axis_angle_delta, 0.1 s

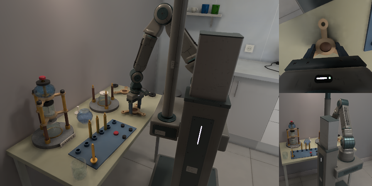R 108 370 23, 0 0 -100, -93 37 0, 68. Base. Camera -848 70 622, 86 25 -44, 30 -95 4

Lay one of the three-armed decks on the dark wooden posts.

position: 0.2 0.1 0.7; gripper: 5.9
base: 0.0 0.0 0.0
